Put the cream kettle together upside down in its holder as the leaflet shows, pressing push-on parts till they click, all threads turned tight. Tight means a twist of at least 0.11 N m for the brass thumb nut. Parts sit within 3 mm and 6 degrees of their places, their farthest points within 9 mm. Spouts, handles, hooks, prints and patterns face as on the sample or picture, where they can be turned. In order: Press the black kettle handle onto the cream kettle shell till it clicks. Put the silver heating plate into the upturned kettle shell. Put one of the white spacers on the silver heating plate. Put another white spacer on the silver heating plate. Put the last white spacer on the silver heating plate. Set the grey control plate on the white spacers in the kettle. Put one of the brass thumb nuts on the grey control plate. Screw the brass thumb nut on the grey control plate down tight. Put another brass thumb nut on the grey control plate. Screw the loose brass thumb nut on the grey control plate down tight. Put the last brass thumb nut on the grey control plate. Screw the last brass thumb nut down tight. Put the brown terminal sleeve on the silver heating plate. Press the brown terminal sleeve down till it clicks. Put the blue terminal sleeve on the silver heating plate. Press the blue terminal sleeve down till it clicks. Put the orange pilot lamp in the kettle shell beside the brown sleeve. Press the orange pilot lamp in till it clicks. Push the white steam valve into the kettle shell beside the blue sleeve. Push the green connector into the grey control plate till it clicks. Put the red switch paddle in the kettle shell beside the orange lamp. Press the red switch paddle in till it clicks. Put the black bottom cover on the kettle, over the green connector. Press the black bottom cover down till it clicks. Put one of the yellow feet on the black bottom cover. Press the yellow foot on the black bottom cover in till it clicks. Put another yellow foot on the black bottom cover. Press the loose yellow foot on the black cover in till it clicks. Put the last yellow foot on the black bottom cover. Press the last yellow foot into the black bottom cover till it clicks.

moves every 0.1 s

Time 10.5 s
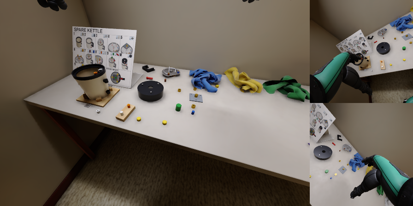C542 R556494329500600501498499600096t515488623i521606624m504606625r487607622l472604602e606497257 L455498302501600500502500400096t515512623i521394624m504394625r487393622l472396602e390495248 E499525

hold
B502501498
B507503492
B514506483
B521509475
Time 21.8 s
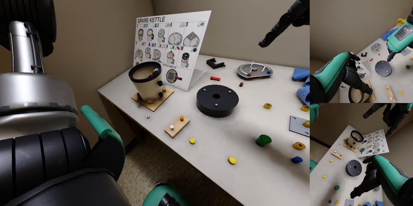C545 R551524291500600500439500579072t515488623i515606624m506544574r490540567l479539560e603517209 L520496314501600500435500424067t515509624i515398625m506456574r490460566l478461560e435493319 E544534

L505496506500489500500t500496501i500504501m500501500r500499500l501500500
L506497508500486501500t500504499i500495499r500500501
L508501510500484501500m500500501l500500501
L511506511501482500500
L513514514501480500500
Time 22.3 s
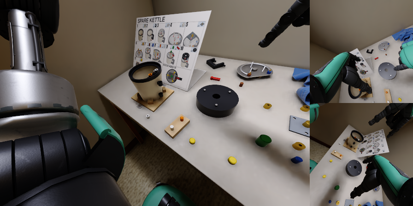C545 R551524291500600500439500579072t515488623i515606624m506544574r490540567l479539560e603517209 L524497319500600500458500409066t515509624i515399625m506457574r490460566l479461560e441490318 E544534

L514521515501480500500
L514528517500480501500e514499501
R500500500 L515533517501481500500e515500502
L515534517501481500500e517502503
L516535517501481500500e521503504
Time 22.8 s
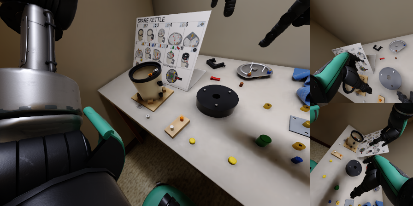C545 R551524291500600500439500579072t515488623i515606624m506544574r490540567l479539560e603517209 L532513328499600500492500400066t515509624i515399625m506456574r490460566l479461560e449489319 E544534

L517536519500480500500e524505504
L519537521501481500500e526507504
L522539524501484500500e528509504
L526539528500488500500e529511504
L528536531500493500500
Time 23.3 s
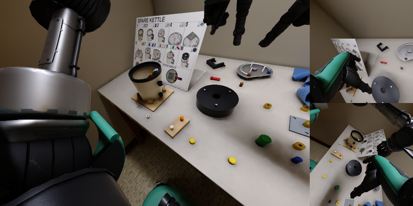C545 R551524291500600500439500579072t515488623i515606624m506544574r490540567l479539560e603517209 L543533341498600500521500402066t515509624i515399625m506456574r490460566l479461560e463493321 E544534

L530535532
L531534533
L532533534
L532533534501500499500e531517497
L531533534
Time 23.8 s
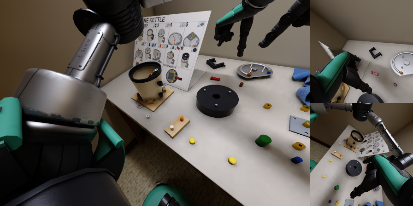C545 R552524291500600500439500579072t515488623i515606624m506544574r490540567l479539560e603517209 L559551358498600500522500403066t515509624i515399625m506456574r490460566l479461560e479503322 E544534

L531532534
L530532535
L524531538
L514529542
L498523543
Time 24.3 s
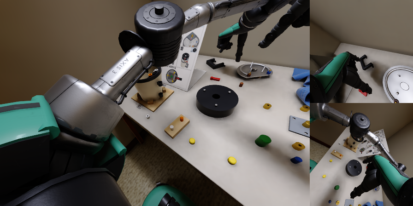C545 R552524291500600500439500579072t515488623i515606624m506544574r490540567l479539560e603517209 L570567378498600500523500403066t515509624i515399625m506456574r490460566l479461560e497517316 E544534

L487516541
L482510536
L483508529
L486506522
L490504516
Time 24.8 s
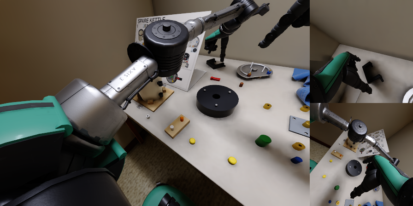C545 R552524291500600500439500579072t515488623i515606624m506544574r490540567l479539560e603517209 L562573393498600500522501403066t515509624i515399625m506456574r490460566l479461560e499525316 E544534

L495501509
hold
hold
hold
hold
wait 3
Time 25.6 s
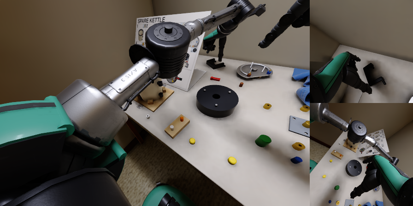C545 R552524291500600500439500579072t515488623i515606624m506544574r490540567l479539560e603517209 L561573395498600501522501402066t515509624i515399625m506456574r490460566l479461560e500526316 E544534

L500511498t500494500i500504500
L501521496499501500500i500504500
L501523496t500495500i500502500
L501516497t500495500
L500511498t500494500
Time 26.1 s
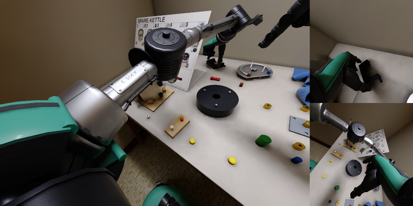C545 R552524291500600500439500579072t515488623i515606624m506544574r490540567l479539560e603517209 L561581393498600500521500402056t515502624i516407627m506456574r490460566l479461560e498529317 E544534

L500508499t500494500i500495498
L500505500t500495500i500491498
Lt500495500i500497499
Lt501484501i500511502m500500497r500500497l500500498
Lt501473498i500526502
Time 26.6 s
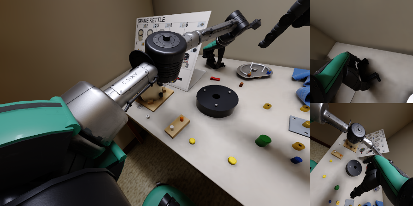C545 R552524291500600500439500579072t515488623i515606624m506544574r490540567l479539560e603517209 L561583393498600500521500402050t515495624i516405627m506456574r490460566l479461559e498530317 E544534

Lt502470497i501527501m500500497r500500497l501500497
Lt501470497i501525501m500500497r500500497
Lt501470496m500500497r500500497l501499498
Lm500500497r500500497l500500498
Lm501500497r500500497l500500498
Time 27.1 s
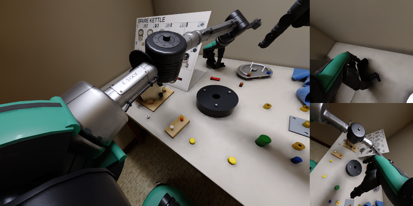C545 R552524291500600500439500579072t515488623i515606624m506544574r490540567l479539560e603517209 L561583393498600500521500402047t515493625i515407627m506456568r490460560l479460555e499530317 E544534

hold
L500498499m500500497r500499497l500499498
L500491498500501500500e494490503
L501483495500503500500m500500497l500499498
L502479488500508499500
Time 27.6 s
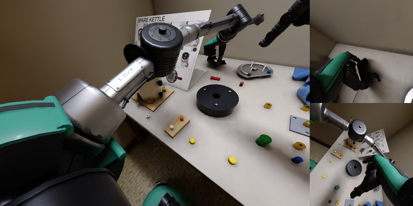C545 R551524291500600500439500579072t515488623i515606624m506544574r490540567l479539560e603517209 L562579391498600500518500402047t515493625i515407627m506456564r490459557l478459552e496526318 E544534

L505480480499512499500m500499498r499499499l500499498
L505482474499516499500
L507486470500518499500
L508488468500520499500t503471497r500498499
L508491468499520499500e478486506
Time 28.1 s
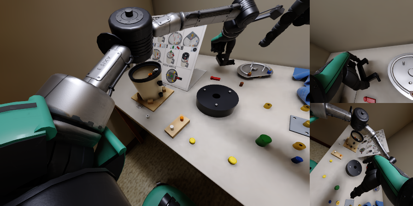C545 R551524291500600500439500579072t515488623i515606624m506544574r490540567l479539560e603517209 L566571377500600500488500401047t515493625i515407627m506455562r490458556l478458551e482517325 E544534

L508492468499520500500
L508494468499519500500
L508496468499519499500
L508498469500519499500
L508498469500520500500
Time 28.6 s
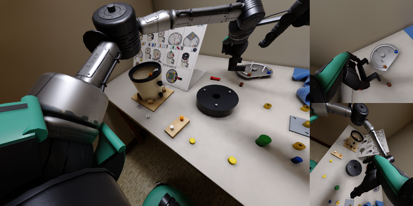C545 R552524291500600500439500579072t515488623i515606624m506544574r490540567l479539560e603517209 L570569361501600500455500411047t515493625i515407627m506455562r490457556l478458551e474513327 E544534

L508499468500520500500
L509499468500519500500
L509500468499519500500e496497500
L508500468499519500500
L508499468500520500500
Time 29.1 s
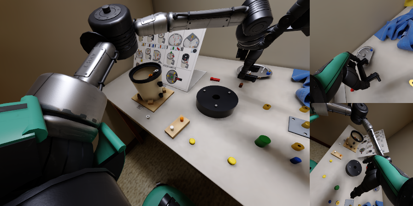C545 R552524291500600500439500579072t515488623i515606624m506544574r490540567l479539560e603517209 L575570345500600500427500432047t515493625i515407627m506455562r490457556l478458551e471513328 E544534

L508500468500520500500
L509499469500519500500
L508499468499519500500
L508500468499519500500
L508499468500520499500
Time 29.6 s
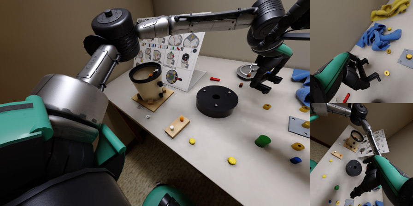C545 R552525291500600500439500579072t515488623i515606624m506544574r490540567l479539560e603517209 L580570329500600500408500461047t515493625i515407627m506455562r490457556l478458551e472515328 E544534

L509499468500520499500e505501499
L509500468500519500500
L508501469500519500500
L508499468500519500500
L508501468499519500500
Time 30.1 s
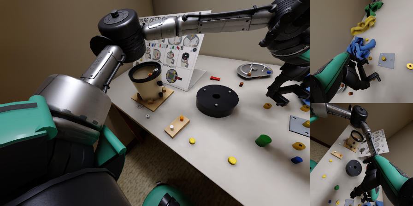C545 R551524291500600500439500579072t515488623i515606624m506544574r490540567l479539560e603517209 L584569312500600501400500495047t515493625i515407627m506455562r490457556l478458551e476516327 E544534

L508501469499519500500
L507502472500517500500
L505501483500511500500e508501497
L502500494
hold
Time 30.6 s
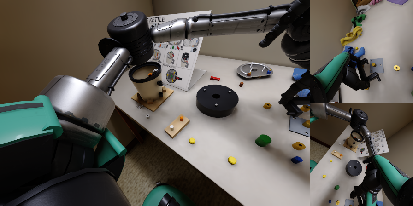C545 R551524291500600500439500579072t515488623i515606624m506544574r490540567l479539560e603517209 L587570303500600500401500515047t515493625i515407627m506455562r490457556l478458551e481518326 E544534

Lt501471497
hold
hold
R504500490501497500500t500505501i500495501
R508500480503494500500t500511502i500490502 L499499500
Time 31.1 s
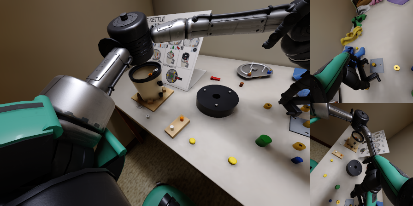C545 R553524288500600501437499578067t515491624i515602625m506544574r490540567l479539560e604517207 L587570303500600500401500515047t515493625i515407627m506455562r490457556l478458551e481518326 E544534

R513501469505492500500t500511501i500488501 L499498499
R515501461507490500500t500513500i500487500 L500498498
R519501453509488499500t500510500i500489500e510518449 L500499498
R521502448509486499500t500511500i500488500e506518443 L500500497500502500500
R524504447510485499500t500512500i500488500e501520438 L499500493500504500500
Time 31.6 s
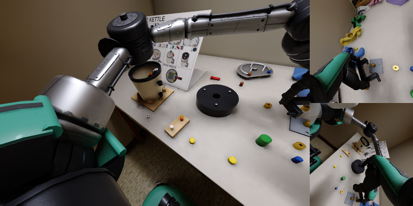C545 R562525267500599516423489563039t515509625i516582626m506544574r490540567l479539560e608526186 L587570302500600500401500517047t515493625i515407627m506455562r490457556l478458551e480519326 E544534

R527507449510484499500t500511500i500488500e495519438 L500500488500507500500
R532515456510483499500t500510500i500495500e489516440 L499502483500510500500
R536522464510483499500t500507500i500495500 L500502479500513500500
R540529472510483500500t501511498i501485497m500500499r500500498l500500499 L500502475500515500500
R543533476510483499500t500499500i499498500m500499500r500500499l500500499 L500504472500517500500
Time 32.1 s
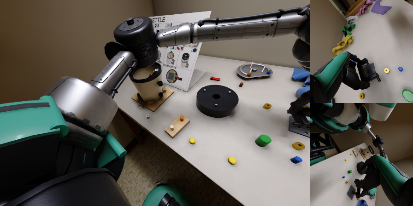C545 R580535249493594534408481535016t516524624i516566624m506544574r490540566l479539559e603533156 L587571292500600500407500537047t515493625i515407627m506455562r490457556l478458551e484521326 E544534

R545534479510483499500t500507499i500493499 L500504472500518500500
R544534479510484499500t499498500i499506501m500500501l500500501 L499503471500518500500
R543535479511484499500t500499500 L499503471500518500500
R543534479511484498500 L499503470500518500500
R541532480510484498500 L500503471500518500500e515506492
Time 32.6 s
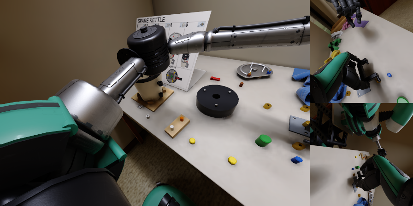C545 R602552239483585549402479503020t515523624i515571625m506544575r490540566l479539560e598535147 L587573277501600500424500565047t515493625i515407627m506455562r490457556l478458551e490526323 E544534

R537530482508486499500 L500503472500518500500e516505491
R531526486507488499500 L500504472500518500500e517506489
R526521489506490499500 L499503471500517500500
R520515491505492499500 L499503471500517500500
R514512493503494499500 L499505472500517500500
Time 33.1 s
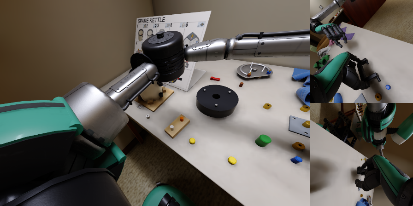C545 R616563232473579555404480482020t515523624i515571625m506544575r490540566l479539560e600539151 L587575262501600501448500586047t515493625i515407627m506455562r490457556l478458551e499529317 E544534

R508506497 L500506475500515500500
L500508480500513500500
L499510485500509500500
L499513489500506500500
L500512495500503500500
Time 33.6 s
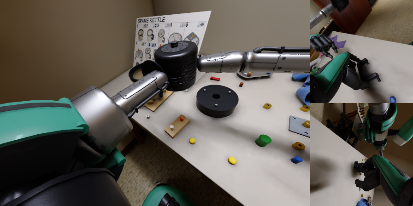C545 R617564232473579555404481481020t515523624i515571625m506544575r490540566l479539560e601540152 L587581253501600501465500594047t515493625i515407627m506455562r490457556l478458551e505534312 E544534

L500509498
Lt503471496
hold
hold
L500501500
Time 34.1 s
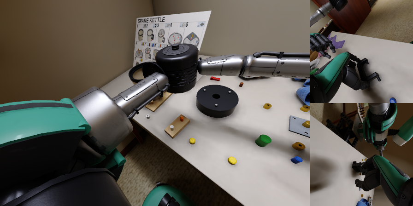C545 R617564232473579555404481481020t515523624i515571625m506544575r490540566l479539560e601540152 L587582253501600501465500594047t516493625i515407627m506455562r490457556l478458551e505535311 E544534

L500503500
L500505500e500499500
L500505500
L500499500
hold
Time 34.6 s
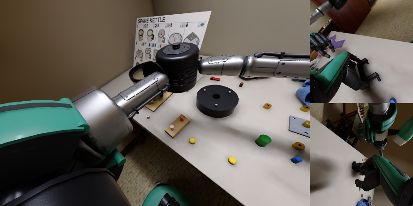C545 R617564232473579555404481481020t515523624i515571625m506544575r490540566l479539560e601540152 L587583253501600501465499594047t516493625i515407627m506455562r490457556l478458551e506535311 E544534

hold
hold
hold
hold
L499499500t500481499i500516501
R500499500 Lt500496500i500504501
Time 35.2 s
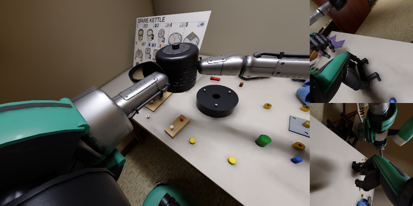C545 R617564232473579555404481481020t515523624i515571625m506544575r490540566l479539560e600540152 L587583253501600501465500594048t515493625i515406627m506455562r490457556l478458551e505535311 E544534

Lt500501500i500499500
Lt500501500
L499499500t500501500i501500500
L499498500t500502500i500499500
L500493500t500507500i500495499m500501503r500501502l500501501
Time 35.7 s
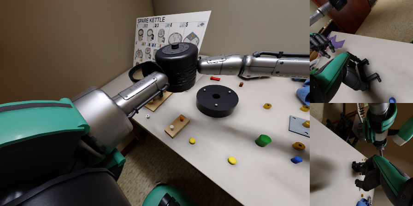C545 R617564232473579555404481481020t515523624i515571625m506544575r490540566l479539560e601540152 L586582253501600501465500594053t515498625i516404627m506455563r490457556l478458551e505535312 E544534

R498500501 L500488500t500512499i500491497m500501507r500504503l501502505
R494502504501498500500 L499480500t500509500m500501509r500501505l500501504
R488504508502497500500 L497472501t500504500r500501504l501502504
R482506513503495500500 L495461504500498500500t500499500i500497499m500500505r500499505l501501504
R477508516504494500500 L491455507500496500500i500498499l501501504
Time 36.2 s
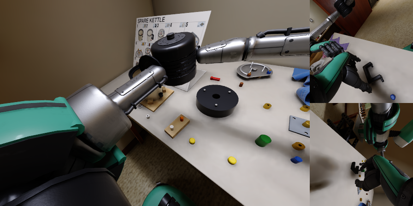C545 R611566236470577556405481475020t515523624i515571625m506544575r490540566l479539560e601541153 L585568254501600500463500593063t515507625i516400626m506457573r490459563l479461557e504530312 E544534

R472510520506492499500 L488449510501494500500i500499500r500499503
R469510522506491499500 L485447512501493501500r500500502e485472509
R469510522506491500500 L484445513500493501500l500500501e486471507
R472509521505492500500 L485445513500494501500r500501501e486474505
R476508518505494500500 L486446512500494501500r500501501e486475503
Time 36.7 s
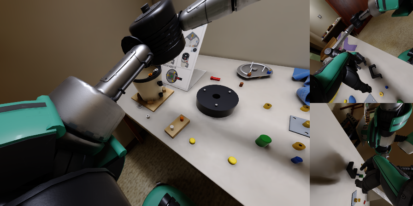C545 R596571247462572558410486459020t515523624i515571625m506544575r490540566l479539560e602546157 L578541260500600501453499588063t515507624i516400625m506457574r490459565l479461560e497517316 E544534

R480507514504495500500 L486446512500493501500e486473501
R484505510503496500500 L485446512500493501500e488473499
R489503508502497500500 L485445513501493501500e488474497
R494502504501498500500 L484446514501493501500e488476496
L482448515500491500500e485477498
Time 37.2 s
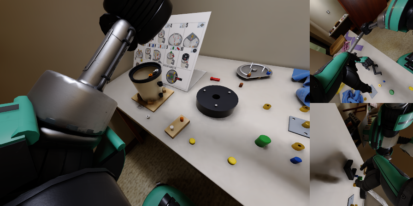C545 R590573251459570559412487454020t515523624i515571625m506544575r490540566l479539560e602548160 L570513267499600501442498581064t515507624i516399625m506457574r490460566l479461560e491503316 E544534

L474461522500488500500e475483506
L467470529500484500500e463487513
L461486535500481501500e455498519
L460494536500481500500e453503519
L460500537501481500500e450506517
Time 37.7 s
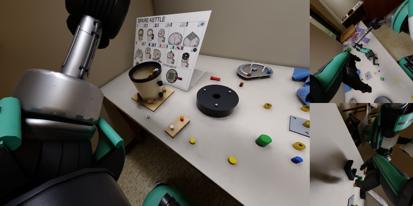C545 R590573251459570559412487454020t515523624i515571625m506544575r490540566l479539560e603549160 L552502283499600501420499560064t515507624i516399625m506457574r490460566l479461560e471499322 E544534

L460499536501480500500e449505512
L459499536500480500500e451506508
L460500536500480500500e453511506
L460499536500481500500e455510502
L460500536501481501500e457510499
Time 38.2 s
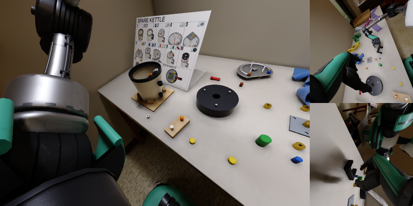C545 R590573251459570559412487454020t515523624i515571625m506544575r490540566l479539560e602548160 L530502302499600501404499528064t515507624i516399625m506457574r490460566l479461560e446503326 E544534

L460500536501480501500
L460501536500480500500
L460506536500480500500
L460511536500481500500
L461518535501481501500
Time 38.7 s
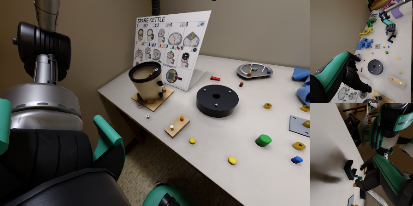C545 R590573251459570559412487454020t515523624i515571625m506544575r490540566l479539560e602548160 L509506321500600500400500493064t515507624i516399625m506457574r490460566l479461560e425512324 E544534

L462522535501481500500
L462525534501481500500
L462527534500482500500
L463527534500482500500
L463527534500482500500
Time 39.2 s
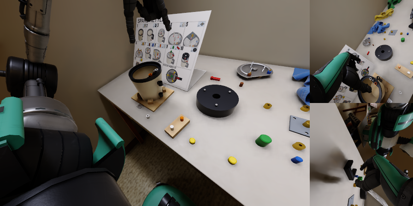C545 R590573251459570559412487454020t515523624i515571625m506544575r490540566l479539560e603548160 L490520338500600500408500460064t515507624i516399625m506457574r490460566l479461560e407524315 E544534

L463527533501482500500
L464527533501482500500
L466525531500483500500e481515481
L469523529500484500500e485514484
L473519525501486500500e489511486
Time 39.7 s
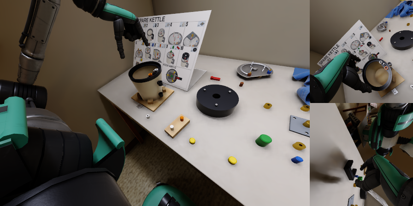C545 R590573251459570559412487454020t515523624i515571625m506544575r490540566l479539560e603549160 L472533354500600500425500434064t515507624i516399625m506457574r490460566l479461560e395533304 E544534

L478516520501489501500e491508489
L483512515500492501500
L488508511500494500500
L493505506501496500500
hold
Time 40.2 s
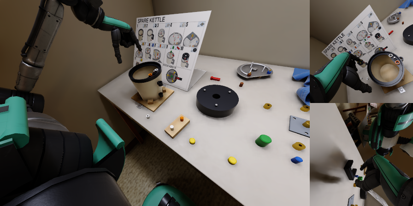C545 R590573251459570559412487454020t515523624i515571625m506544575r490540566l479539560e603548160 L465538361500600501433500426064t515507624i516399625m506457574r490460566l479461560e393536300 E544534

hold
hold
R496510506501500500500t500505500i500496500
R492519511501500499500
R491521513501500499500i500496500
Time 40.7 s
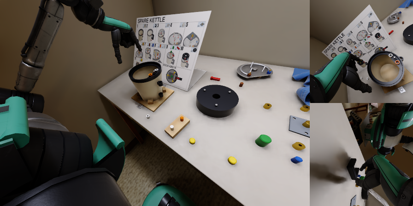C545 R588578254459570559412488454014t515527624i515568625m506543575r490540566l479539560e602550162 L465538361499600501433500426064t515507624i516399625m506457574r490460566l479461560e393536300 E544534

R494517510t500503500i500496500
R496513505501500500500t500503500i500496500
R499509501t500503500i500496500
R500505500t499503500i500495500
Rt499503500i500495500
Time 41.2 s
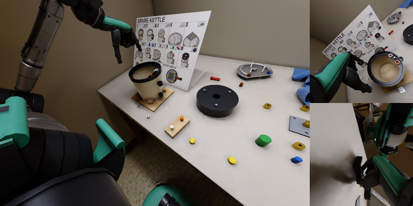C545 R587583256459569560412489454007t515531624i516562625m506543575r490540566l479539560e602553163 L465538360499600501433501426064t515507624i516399625m506457574r490460566l479461560e393536300 E544534

Rt499503500i500495500
R500500500t500504500i500495500
Rt501503499i501496499m500500499
Rt502511497i502489496m500500497r500500498l500500498
Rt502518493i503482492r500500497l501500497
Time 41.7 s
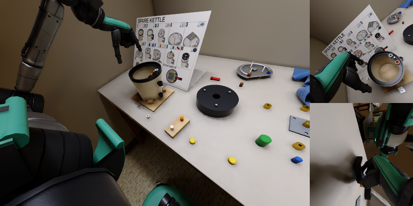C545 R587583256460569560412489454004t515532624i516559625m506544573r490540565l478539559e602553163 L465538360499600501433500426064t515507624i516399625m506457574r490460566l479461560e393536300 E544534

Rt502519493i503482492m500500497
Rt502520493i503482493m500500497r500500497l501501497
Rm500500497r500500497
R499498500m500500497l500500498 Lt500496500i500501500
R497491502499501500500m500500497r500500497l500500498e502495501 Lt500491500i500507500
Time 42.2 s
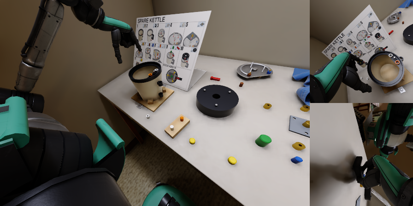C545 R586583256460569560412489454003t515533624i516558625m506544569r490540560l479540555e602553163 L465538360499600501433500426060t515504624i516402626m506457574r490460566l479461560e392536300 E544534

R494484505497502500500e503494504 L500500500t500487500i500510500
R488480511493504501500m500500497r500501497l500501498e504497510 Lt499488500i499507499
R482480517490505502500e504500516 Lt499487500i499508499
R476481522487507503500m500500497l500501498e505502522 Lt500487500i500510500
R472482525485508504500m500500497r500501499e505502526 Lt500489500i500512500
